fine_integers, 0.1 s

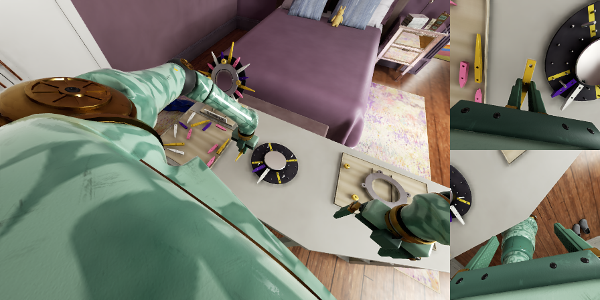R 382 -154 257, 0 0 -100, 0 -100 0, 110. L 431 311 76, -1 0 -100, 26 -97 -1, 13. Base. Head 48 57. Camera 81 52 737, 36 40 -84, 74 -67 0
38168,-15408,25676,31405,7,-24,11000,43093,31135,7563,-31089,-4138,167,1323,0,0,0,8354,9958

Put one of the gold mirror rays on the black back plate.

38145,-15388,25693,31409,8,-19,11000,44056,27971,7327,-31332,1800,82,24,-4,-4,0,8348,9957
